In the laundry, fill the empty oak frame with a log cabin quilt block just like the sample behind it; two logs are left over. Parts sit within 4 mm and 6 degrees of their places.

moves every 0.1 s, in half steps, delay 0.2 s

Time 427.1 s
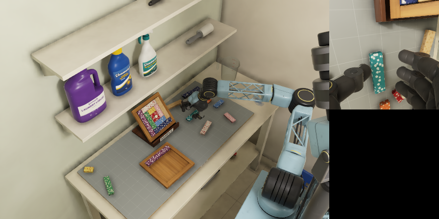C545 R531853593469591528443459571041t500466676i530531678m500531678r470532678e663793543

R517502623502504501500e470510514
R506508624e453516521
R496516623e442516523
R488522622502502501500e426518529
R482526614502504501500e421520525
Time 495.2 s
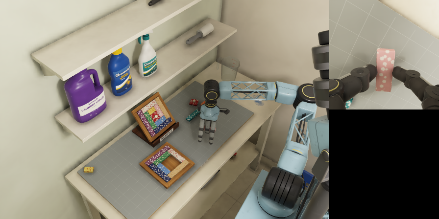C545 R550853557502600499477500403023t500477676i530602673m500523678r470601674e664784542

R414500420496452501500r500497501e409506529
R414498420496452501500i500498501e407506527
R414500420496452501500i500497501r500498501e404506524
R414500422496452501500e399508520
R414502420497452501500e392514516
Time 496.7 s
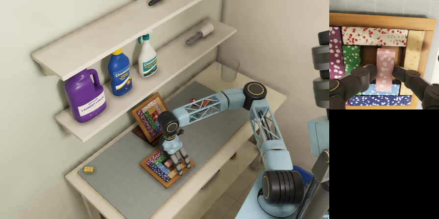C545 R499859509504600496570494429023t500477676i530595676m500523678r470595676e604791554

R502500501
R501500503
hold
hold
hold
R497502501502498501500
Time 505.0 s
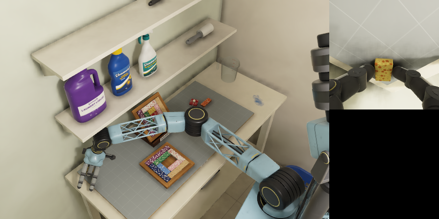C545 R391867502463593502495501400027t500472676i530622659m500523678r470624657e530804525

R523500499t500505499i500494504m500495499r500492506
R540500500t500504499m500496499r500492506
R551500498m500497499r500492506e541502534
R556500497t500503499i500505497m500496499r500493505e547506536
R556500497r500492505e547500532
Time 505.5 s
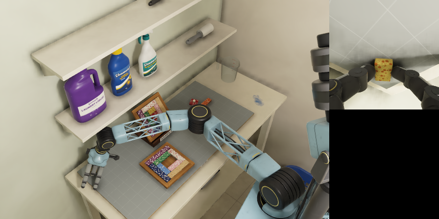C545 R397867501462593503495501400024t500474676i530609670m500522678r470615665e534804529

R556500497t500504499m500495498r500494504e545498529
R555500499i500503498m500494498r500495503e543498529
R555500499r500496502e544498527
R553500498i500501499r500497502e542502526
R543500497t500505499r500497502
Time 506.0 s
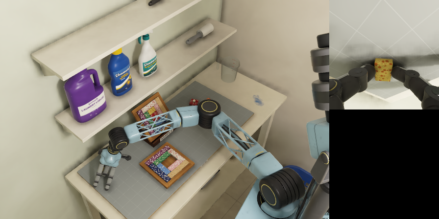C545 R412867501462592503495501400024t500474676i530612668m500522677r470606671e547804537

R530500499i500499501m500494498r500497502
R517500499i500497502
Rt500503499m500495499
Rt500501500i500499500m500498500r500501500
Rt500499500i500502499m500501500r500502499
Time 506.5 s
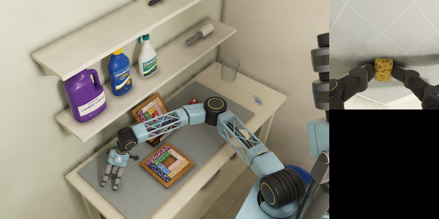C545 R421867501462593502495501400024t500474676i530610669m500522677r470601673e555803542

hold
Rt500499500
Rt500498500m500501500
Rt500496500m500503500
Rt500492500i500504497m500508500r500507496
Ri500507494r500514491
Rt500495500r500515490
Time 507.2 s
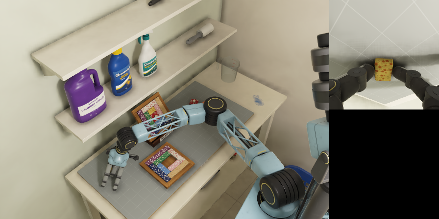C545 R421867501462593502495501400032t500470676i530613667m500526678r470604672e555803542

Rt500499500i500507494r500512491
Ri500507494r500509492
Ri500506495r500506494
Rr500505496
hold
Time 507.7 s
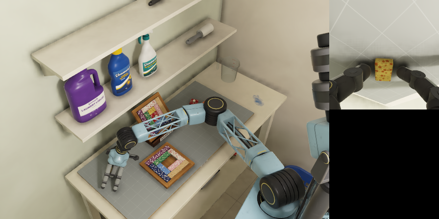C545 R421867501462593502495501400042t500466676i530623659m500531678r470622659e555803542

hold
R500488500
R500474500
R500464500e502486501
R500466500499500497500
R496486501498500487500
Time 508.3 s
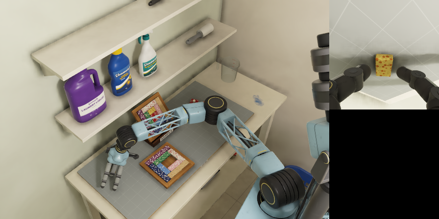C545 R421863501462593503495501400042t500466676i530624657m500531678r470625657e555801542

R492502499503500478500
R489506494520504477500e435460460
R491496495535506482500e431442453
R493484496532504493500e458450468
R494480498520502504500e487470487
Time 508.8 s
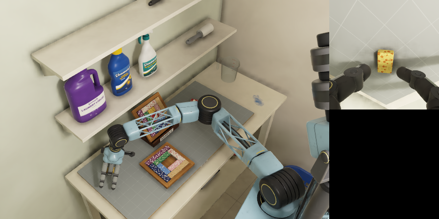C545 R420861500476596511494510401042t500466676i530624657m500531678r470625657e546795537

R499488502508500507500
R500496500503500503500
hold
hold
R499508502492500491500
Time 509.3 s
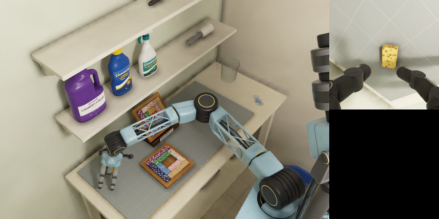C545 R419858501475594524493522403042t500466676i530624657m500531678r470625657e542788533

R499518502483500482500
R497524501478500478500e471528485
R499524502478500476500e470534482
R499524502478500476500e469534479
R497524503480502479500t500502500m500499500
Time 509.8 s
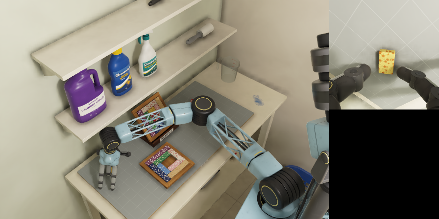C545 R419862501487599512495511401042t500466676i530624657m500531678r470625657e538791531

R497520501487502487500m500498500
R500516500t500506499i500497503m500492499r500498502
R503510499t500502500i500500499m500498500r500500499
R500504500t500504499i500499501m500495499r500499500
Rt500500501i500501499m500502500r500501499
